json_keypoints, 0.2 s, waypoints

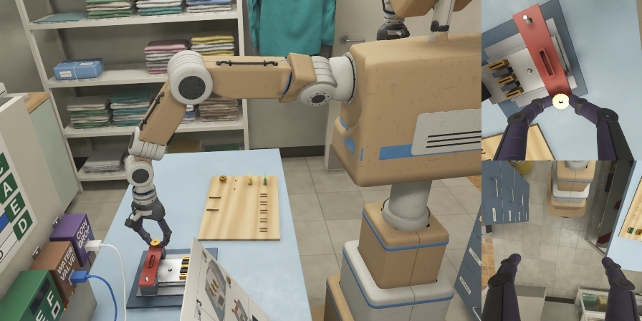R 343 -50 393, 0 0 -100, 0 100 0, 126, tips 0 -74 146, 0 74 147. L -4 720 76, 0 0 -100, 41 91 0, 18, tips 0 17 146, 0 -18 146. Base. Camera -816 527 780, 86 -6 -50, -10 -99 -5
{"right": {"points": [343.3, -49.8, 513.1, 343.0, -123.1, 393.3, 343.0, 23.0, 393.0], "thumb": [0.0, -74.4, 146.1], "index": [0.0, 73.6, 146.7]}, "left": {"points": [-3.7, 719.8, 195.7, 4.3, 737.4, 75.7, -11.5, 702.4, 75.6], "thumb": [0.0, 16.7, 145.7], "index": [0.0, -18.3, 146.3]}, "base": [0.0, 0.0, 0.000]}

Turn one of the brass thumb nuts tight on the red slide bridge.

{"right": {"points": [343.2, -50.0, 513.2, 343.1, -123.2, 393.3, 343.0, 22.9, 393.1]}, "left": {"points": [-4.4, 720.1, 195.9, 0.4, 730.7, 75.9, -9.3, 709.4, 76.0], "thumb": [0.0, -10.5, 131.2], "index": [0.0, 20.9, 124.3]}}
